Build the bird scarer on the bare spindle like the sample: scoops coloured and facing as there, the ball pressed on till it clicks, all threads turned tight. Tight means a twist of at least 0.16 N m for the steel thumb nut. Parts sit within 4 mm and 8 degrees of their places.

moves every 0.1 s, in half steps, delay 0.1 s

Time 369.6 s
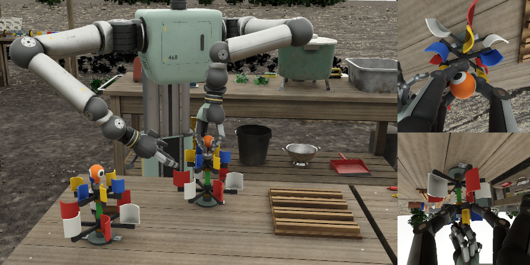C519 R477641589577559526468500595032t500474645i523603629m500524647r477602629e365553595 L508631594490598482586500449013t500517644i523501646m500486646r477503644e582539626

hold
L501500502
hold
hold
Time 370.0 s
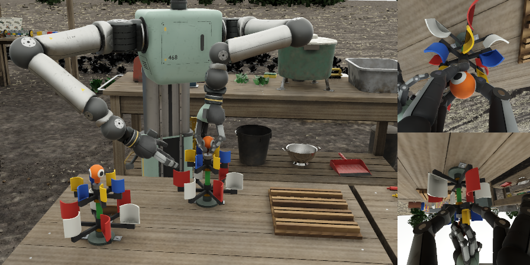C519 R477641589577559526468500595032t500474645i523603629m500524647r477602629e365553595 L508631593490598482586500449013t500517644i523501646m500486646r477503644e582540626

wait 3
L501500504
L501504504
L501506504
L501506502
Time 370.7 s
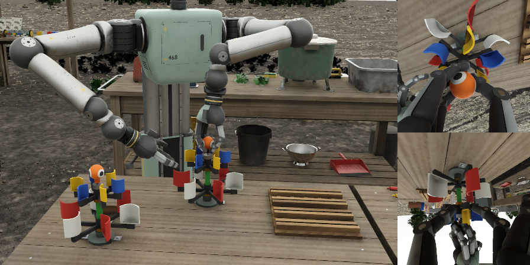C519 R477641589577559526468500595032t500474645i523603629m500524647r477602629e365553595 L508632594490598482586500449013t500517644i523501646m500486646r477503644e582540626

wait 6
Lt500497499i500501500m500504499
Lt500501500i500501500m500501500
Li500499500m500499500r500499500
hold
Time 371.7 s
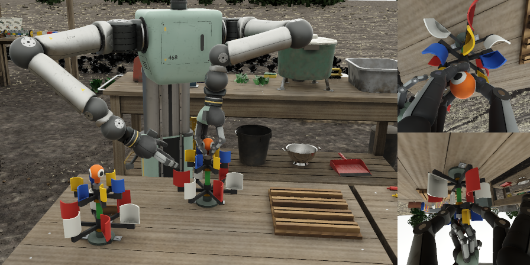C519 R477641589577559526468500595032t500474645i523603629m500524647r477602629e365553595 L508633593490598482586500449014t500518644i523501646m500486646r477503644e582541626

Lt500501500i500498500m500499500r500498500
Li500498500m500498500r500498500
Lt500505500i500494500m500495500r500494501
Lt500507500i500488500m500494499r500488501
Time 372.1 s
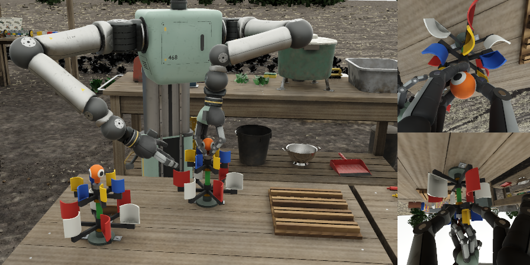C519 R477641589577559526468500595032t500474645i523603629m500524647r477602629e365553595 L508633593490598482586500449018t500519644i523499646m500484647r477501644e582541626

Li500483500m500496500r500485502
Lt500503501i500479500m500499500r500485502
L501500504507500496500t500503501i500487501m500499501r500487502
L500500508518500490500t500501501i500495501e465482481
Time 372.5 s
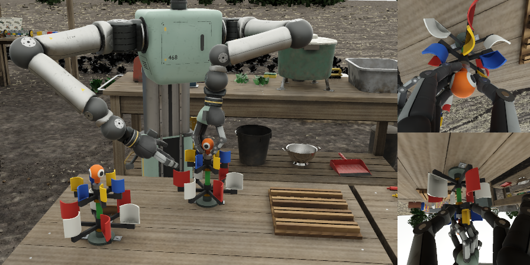C519 R477641589577559526468500595032t500474645i523603629m500524647r477602629e365553595 L508633594490598482586500449028t500525644i523481646m500480646r477486646e581541625

L500496508525500486500t500502500i500498501m500498500r500493500e446466475
L499494509523500487500t500501500e443456478
L500494508515500489500t500503500i500497500m500496500r500495500e458464486
R501498504 L502494506t500502500i500497500e484486495
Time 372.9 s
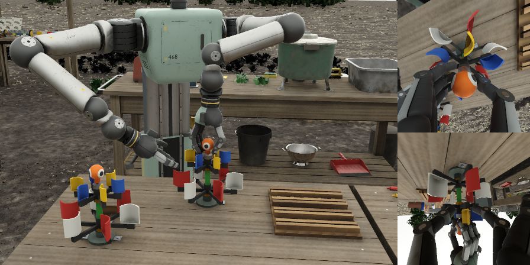C519 R477641589577558526467500595032t500474645i523603629m500524647r477602629e365553595 L508632595498600497586500449031t500527645i523478647m500478647r477479647e572534621

L504492505t500503500i500496500m500495500r500495500e496494499
L504492505i500496500r500496500
L503490503t500502500i500496500m500496500r500496500
L501488502t500503500i500496500m500496500r500496500e496484501
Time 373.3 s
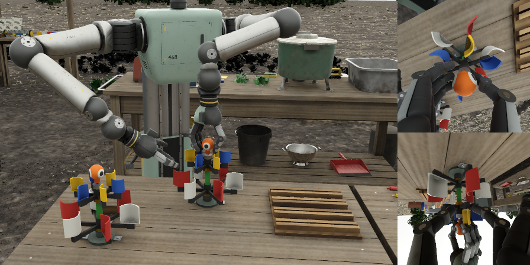C519 R478641589577559526468500595032t500474645i523603629m500524647r477602629e365553595 L508631595500600500586500449039t500530645i523474647m500473647r477473647e570531621

L499486502i500497500e494480502
L499482502t500503500i500496500m500496500r500496500e499484502
L501478504e501486504
L503470503t500502500
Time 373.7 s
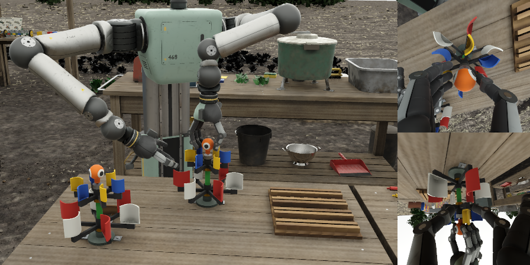C519 R477641589577558526468500595032t500474645i523603629m500524647r477602629e365553595 L508628595500600500586500449045t500532645i523470647m500469647r477470647e570527622

L503464503t500499500i500501500m500501500r500501500e498472507
L501460502t500492498i500505499m500505499r500505499e495458510
L501468502t500499500i500502500m500502500r500502500e492460509
L501484504t500497500i500502500m500502500r500502500e495480504
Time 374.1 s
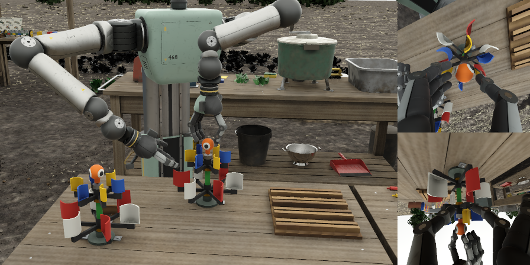C519 R478641589577559526468500595032t500474645i523603629m500524647r477602629e365553595 L508621595500600499586500450044t500531645i523470647m500470647r477470647e570522623

Lt500489498i500506499m500506499r500506499
Lt500500501i500501500m500501500r500501500
Lt500498500i500503500m500503500r500503500
Lt500498501i500505501m500505501r500505501
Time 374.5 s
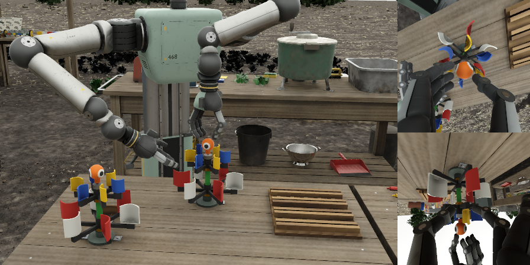C519 R477641589577559526468500595032t500474645i523603629m500524647r477602629e365553595 L508619595500600500586500450033t500525644i523474646m500474646r477474646e569519624

Lt500493500i500509500m500509500r500509500
Lt500490500i500511500m500511500r500511500
Lt500491498i500504499m500504499r500504499
Lt500500501i500501500m500501500r500501500
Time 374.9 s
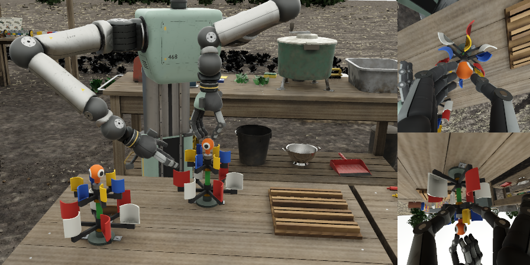C519 R477641589577559526468500595032t500474645i523603629m500524647r477602629e365553595 L508619595500600500586500450023t500521645i523481647m500481647r477481647e569519624

Lt500499500i500502500m500502500r500502500
Lt500498500i500501500m500501500r500501500
Lt500483493i500509497m500509497r500509497
Lt500500501i500501500m500501500r500501500
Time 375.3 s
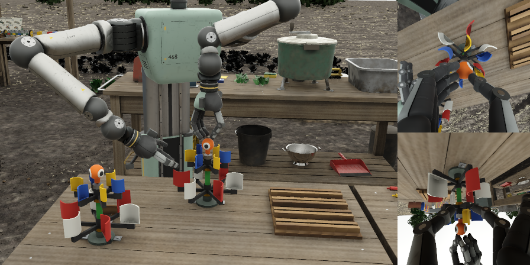C519 R477641589577559526468500595032t500474645i523603629m500524647r477602629e365553595 L508620595500600500586500450016t500517644i523484646m500484646r477484646e569519624

Lt500498500i500501500m500501500r500501500
Lt500491497i500505499m500505499r500505499
Lt500501501i500499501m500499501r500499501
Lt500504502i500499501m500499501r500499501
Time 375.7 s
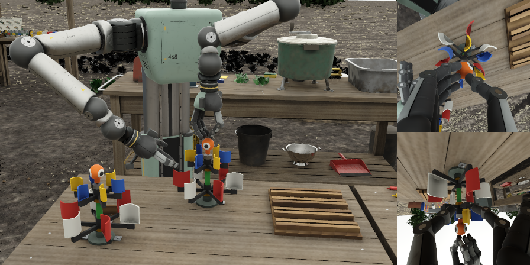C519 R477641589577559526468500595032t500474645i523603629m500524647r477602629e365553595 L508619595500600500586500450003t500509642i523488645m500488645r477488645e569519624

hold
hold
hold
hold
hold
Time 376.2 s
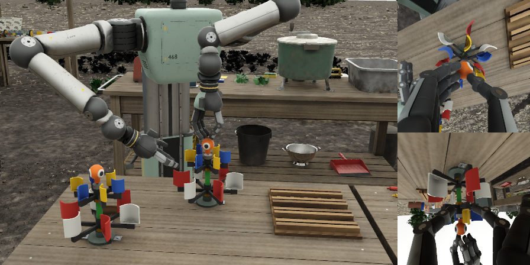C519 R477641589577559526468500595032t500474645i523603629m500524647r477602629e365553595 L508619595500600500586500450011t500515645i523486646m500486646r477486646e569519624

L501506504
L499514504
L499518504
L501516504
L501522504
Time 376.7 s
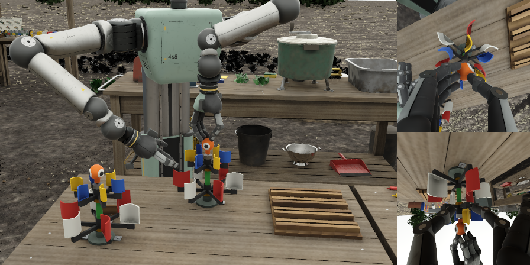C519 R477641589577559526468500595032t500474645i523603629m500524647r477602629e365553595 L508621595500600499586500450012t500515645i523486646m500486646r477486646e569520623

L503528503
L501530504502502501500
L501534504m500499501
L501534504t500496499i500502499m500500501r500502499
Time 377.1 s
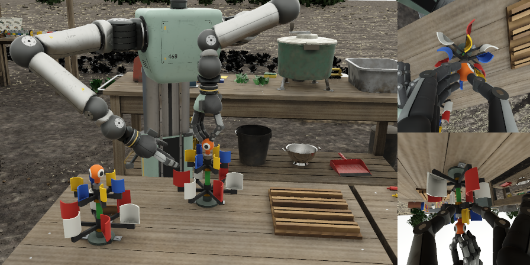C519 R477641589577559526468500595032t500474645i523603629m500524647r477602629e365553595 L508622595500600499586499449013t500516644i523486646m500485645r477486646e569521623

L501534504m500501501
hold
hold
Li500501500
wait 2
L499520504t500498500i500499500m500501501r500499500
L499508504t500506502i500491501m500495502r500492501
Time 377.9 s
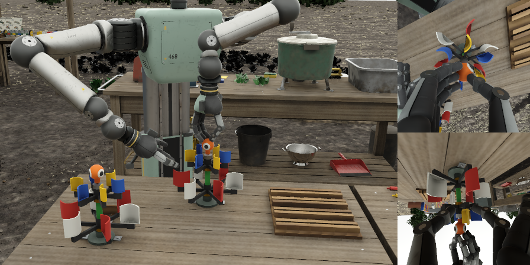C519 R477641589577559526468500595032t500474645i523603629m500524647r477602629e365553595 L508622595500600499586499449014t500515643i523489646m500484645r477488646e569521623

L499500504t500514502i500484501m500488502r500484501
L499494504501498502500t500517502i500483501m500486502r500483501
L502494506500488500500t500518501
L502496506500478500500t500511501
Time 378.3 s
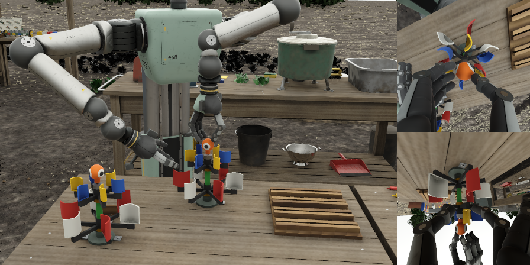C519 R477641589577559526468500595032t500474645i523603629m500524647r477602629e365553595 L508621595500600500588500452039t500528645i523472647m500472647r477472647e570521623

L501502504500472500500t500505500
L501508502500470500500t500501500
L501512502500472500500e499510496
L501514504500476500500t500499500
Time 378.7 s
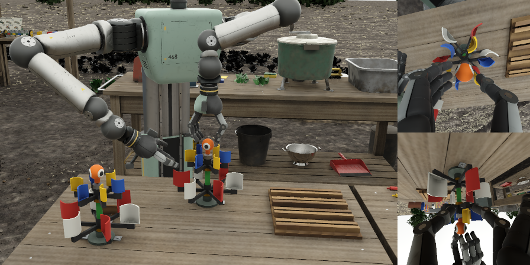C519 R477641589577559526468500595032t500474645i523603629m500524647r477602629e365553595 L508622595500600500595500469045t500533645i523470647m500470647r477470647e570523623

L501516504500484500500
L501516504500490500500
L501510502498494501500
hold
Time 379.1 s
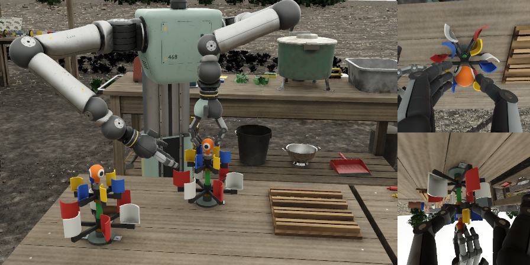C519 R477641589577559526468500595032t500474645i523603629m500524647r477602629e365553595 L508626595500600500598500480044t500532645i523470647m500470647r477470647e570525622

hold
L501498504
L501500504t500498500i500502500m500502500r500502500
L501504504t500495500i500506500m500505500r500505500
L501508504
Lt500501500i500506500m500505500r500505500
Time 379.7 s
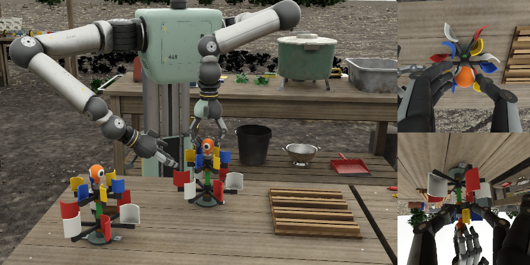C519 R477641589577559526468500595032t500474645i523603629m500524647r477602629e365553595 L508627595500600500598500481040t500530645i523473647m500473647r477472647e570526622

Lt500501500i500506500m500501500r500505500
Li500506500r500505500
L501500502500504500500i500506500r500505500
L501500502500524500500i500506500r500505500
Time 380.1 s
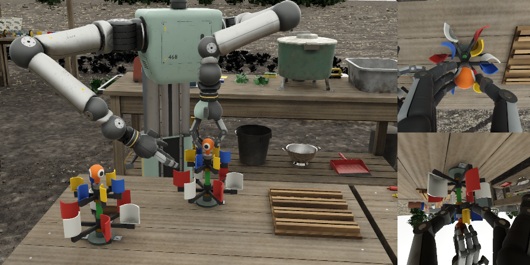C519 R477641589577559526467500595032t500474645i523603629m500524647r477602629e365553595 L508627595500600500598500481040t500531645i523479647m500474647r477477647e570526622

L501500504500548500500i500506500r500505500
L501498504500568500500i500506500r500505500
L501498504498580501500i500506500r500505500e490478503
L501498504498576501500i500506500r500505500
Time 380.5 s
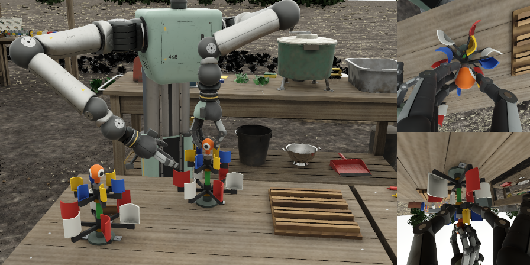C519 R477641589577559526468500595032t500474645i523603629m500524647r477602629e365553595 L508627595500600500587500450040t500532645i523486647m500474647r477483647e569525622

L501498504500566500500i500506500r500505500
L501498504500550500500i500506500r500505500
L501498502500536500500i500502500r500506500
L501498502498518501500t500494499i500504498m500503499r500501499
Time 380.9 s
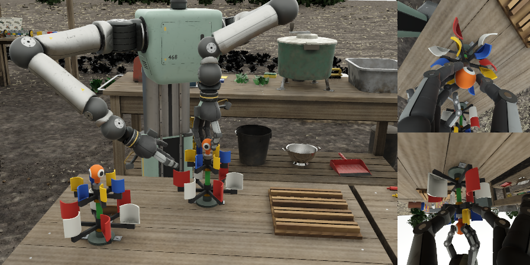C519 R477641589577559526468500595032t500474645i523603629m500524647r477602629e365553595 L508627596500600500554500416040t500532645i523490648m500474647r477488647e567521623

Lt500486496i500508496m500507498r500505497
Lt500478493i500512494m500511497r500508495
L501498504500500500500t500478493i500512494m500511497r500510496
Li500512494m500511497r500510496
